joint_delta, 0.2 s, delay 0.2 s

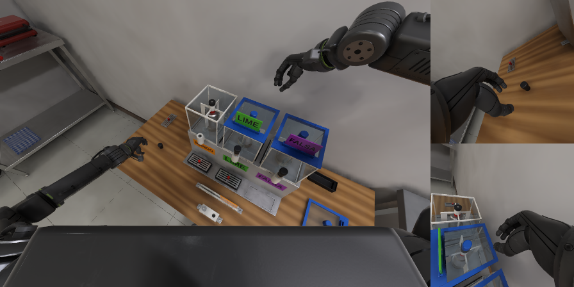R joints 122 64 -112 118 84 -54 52, 511 -197 485, 1 21 -98, 98 18 5, 12, tips 12 27 104, 20 52 105, 6 52 105, -9 34 55, -18 33 50. L joints 9 60 -38 95 15 -30 53, 501 363 127, 20 0 -98, -98 0 -20, 35, tips 13 -16 105, 20 -63 105, 5 -63 105, -8 -34 56, -18 -33 50. Torso joints 833. Base. Head 0 57. Camera 123 1 764, 54 0 -84, 0 -100 0

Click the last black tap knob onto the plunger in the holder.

R501501500502501500500500t500500500i500499500m500500500r500500500l500500500 L744333336209726475268499t500500500i500501500m500500500r500500500l500500500 B500500500
